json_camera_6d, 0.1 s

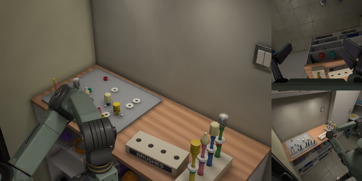R -85 302 921, 2 82 57, -58 -46 68, 120. Base. Camera 993, -2 -82 -57
{"arm": {"position": [-0.085, 0.302, 0.921], "rotation": [-0.817, 0.339, -0.466, -0.576, -0.455, 0.679], "gripper": 0.120}, "base": [0.000, 0.000, 0.000]}

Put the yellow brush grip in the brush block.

{"arm": {"position": [-0.085, 0.302, 0.921], "rotation": [-0.817, 0.339, -0.466, -0.576, -0.455, 0.679], "gripper": 0.120}, "base": [0.000, 0.000, 0.000]}
